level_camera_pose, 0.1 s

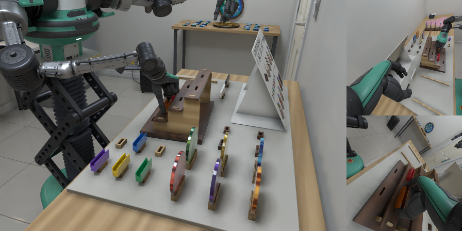R -20 408 865, 21 98 -5, 24 0 97, 42, tips 14 9 124, 15 89 125, 6 45 63, -10 43 56, -22 42 51. L 205 186 1289, -34 92 -17, -45 0 89, 40, tips 15 -19 125, 23 -74 125, 6 -74 125, -10 -40 66, -22 -39 59. Base. Camera 501, 0 46 89, 100 -1 0
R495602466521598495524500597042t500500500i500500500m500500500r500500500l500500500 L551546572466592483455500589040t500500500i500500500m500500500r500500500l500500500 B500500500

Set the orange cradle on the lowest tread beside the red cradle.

R495602466521598495524500597044t500498500i500502500r500499500 L551547572466592483455500589040
